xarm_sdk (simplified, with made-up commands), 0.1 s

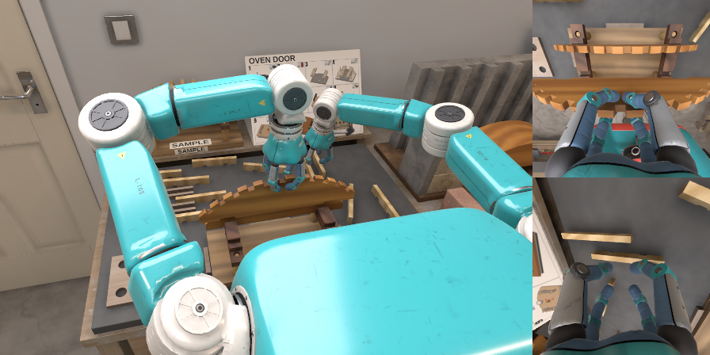R 637 -124 902, 25 -2 -97, -64 75 -18, 37, tips 0 -25 123, 25 0 123, 0 25 123, -25 0 123. L 356 68 1066, 0 0 -100, 71 -71 0, 13, tips 0 11 122, 12 0 123, 0 -15 122, -15 0 123. Base. Camera -180 244 1551, 74 -19 -64, -23 -97 3
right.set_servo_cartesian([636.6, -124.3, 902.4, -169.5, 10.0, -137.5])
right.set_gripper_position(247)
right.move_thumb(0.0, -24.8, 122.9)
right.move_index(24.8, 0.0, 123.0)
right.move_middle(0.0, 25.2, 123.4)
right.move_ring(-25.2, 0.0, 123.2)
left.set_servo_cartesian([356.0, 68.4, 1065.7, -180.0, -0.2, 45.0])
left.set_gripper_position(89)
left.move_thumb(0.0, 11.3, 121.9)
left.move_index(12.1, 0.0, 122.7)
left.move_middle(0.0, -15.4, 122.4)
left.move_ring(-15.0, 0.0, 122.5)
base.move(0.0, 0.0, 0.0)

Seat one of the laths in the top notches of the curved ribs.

right.set_servo_cartesian([636.7, -124.1, 902.4, -169.5, 10.0, -137.5])
right.set_gripper_position(249)
right.move_thumb(0.0, -25.0, 122.9)
right.move_index(25.1, 0.0, 123.1)
right.move_middle(0.0, 25.6, 123.5)
right.move_ring(-25.6, 0.0, 123.3)
left.set_servo_cartesian([346.3, 58.1, 1030.1, -180.0, 0.0, 45.0])
left.set_gripper_position(0)
left.move_thumb(0.0, -15.7, 100.4)
left.move_index(-26.4, 0.0, 85.0)
left.move_middle(0.0, 22.6, 86.4)
left.move_ring(24.6, 0.0, 86.7)
